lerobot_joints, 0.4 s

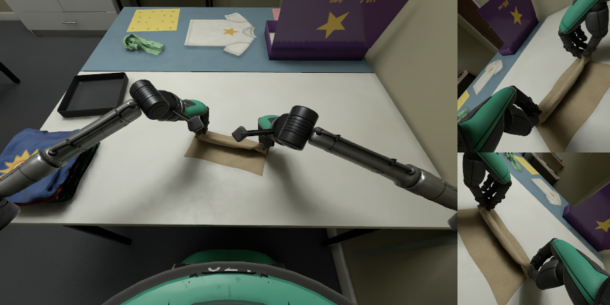R joints 42 45 -60 122 22 -79 60, 446 -101 829, -2 -1 -100, 100 10 -2, 0, tips 15 42 123, 18 56 125, 4 55 125, -13 50 122, -28 52 109. L joints 44 42 -53 108 43 -62 19, 496 88 830, -1 0 -100, -83 56 1, 0, tips 14 -45 122, 23 -53 126, 4 -53 125, -13 -47 121, -28 -49 109. Torso joints 258. Base. Head 0 51. Camera 122 0 1297, 54 0 -84, 0 -100 0
{"right_j1.pos": 41.8, "right_j2.pos": 44.9, "right_j3.pos": -60.3, "right_j4.pos": 122.0, "right_j5.pos": 21.5, "right_j6.pos": -79.0, "right_j7.pos": 59.8, "right_grip.pos": 0, "right_thumb_x.pos": 14.8, "right_thumb_y.pos": 41.7, "right_thumb_z.pos": 122.7, "right_index_x.pos": 17.9, "right_index_y.pos": 55.7, "right_index_z.pos": 124.9, "right_middle_x.pos": 4.3, "right_middle_y.pos": 54.9, "right_middle_z.pos": 124.6, "right_ring_x.pos": -12.7, "right_ring_y.pos": 49.6, "right_ring_z.pos": 121.9, "right_little_x.pos": -27.6, "right_little_y.pos": 51.7, "right_little_z.pos": 109.1, "left_j1.pos": 43.6, "left_j2.pos": 42.2, "left_j3.pos": -53.3, "left_j4.pos": 108.3, "left_j5.pos": 43.2, "left_j6.pos": -62.2, "left_j7.pos": 19.5, "left_grip.pos": 0, "left_thumb_x.pos": 14.0, "left_thumb_y.pos": -44.9, "left_thumb_z.pos": 121.9, "left_index_x.pos": 23.3, "left_index_y.pos": -52.8, "left_index_z.pos": 125.9, "left_middle_x.pos": 3.7, "left_middle_y.pos": -53.2, "left_middle_z.pos": 125.3, "left_ring_x.pos": -13.0, "left_ring_y.pos": -47.0, "left_ring_z.pos": 121.3, "left_little_x.pos": -27.5, "left_little_y.pos": -48.8, "left_little_z.pos": 108.9, "t1.pos": 257.8, "forward.pos": 0.0, "left.pos": 0.0, "turn_left.pos": 0.0, "pan.pos": 0.0, "tilt.pos": 51.1}

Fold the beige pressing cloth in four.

{"right_j1.pos": 40.8, "right_j2.pos": 44.4, "right_j3.pos": -60.8, "right_j4.pos": 120.9, "right_j5.pos": 22.1, "right_j6.pos": -78.8, "right_j7.pos": 59.7, "right_grip.pos": 0, "right_thumb_x.pos": 19.0, "right_thumb_y.pos": 66.5, "right_thumb_z.pos": 110.7, "right_index_x.pos": 20.1, "right_index_y.pos": 39.7, "right_index_z.pos": 118.5, "right_middle_x.pos": 4.9, "right_middle_y.pos": 47.7, "right_middle_z.pos": 121.5, "right_ring_x.pos": -12.7, "right_ring_y.pos": 49.8, "right_ring_z.pos": 121.9, "right_little_x.pos": -27.4, "right_little_y.pos": 52.5, "right_little_z.pos": 109.1, "left_j1.pos": 42.8, "left_j2.pos": 42.0, "left_j3.pos": -54.2, "left_j4.pos": 107.7, "left_j5.pos": 42.4, "left_j6.pos": -62.7, "left_j7.pos": 19.5, "left_grip.pos": 1, "left_thumb_x.pos": 19.2, "left_thumb_y.pos": -67.8, "left_thumb_z.pos": 110.1, "left_index_x.pos": 19.3, "left_index_y.pos": -34.8, "left_index_z.pos": 117.7, "left_middle_x.pos": 4.5, "left_middle_y.pos": -44.4, "left_middle_z.pos": 121.1, "left_ring_x.pos": -13.0, "left_ring_y.pos": -46.9, "left_ring_z.pos": 121.3, "left_little_x.pos": -27.4, "left_little_y.pos": -49.2, "left_little_z.pos": 108.9, "t1.pos": 257.9, "forward.pos": 0.0, "left.pos": 0.1, "turn_left.pos": 0.0, "pan.pos": 0.0, "tilt.pos": 51.0}
